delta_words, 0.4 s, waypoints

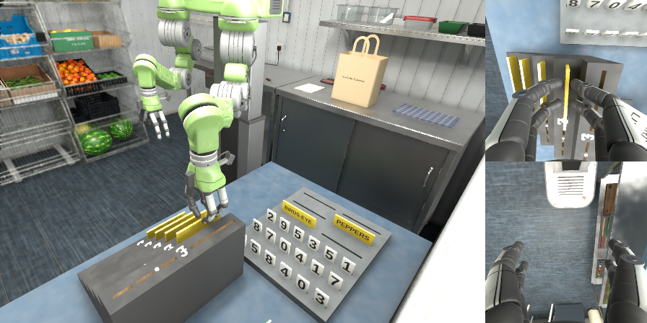R -350 516 1080, 0 100 0, 70 0 -72, 126, tips 18 -74 147, 18 74 147, -18 74 147, -18 -74 147. L -71 477 536, 1 100 -1, 72 -1 -70, 12, tips 18 14 146, 18 -14 146, -18 -13 146, -18 14 146. Base. Camera 678, 2 52 85, 100 -4 0

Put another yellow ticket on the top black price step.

R right 0 tipaway 0 L right 50 up 17 away 34 ccw 14 open 4t500501501i500498501m500498501r500501500 B500500500
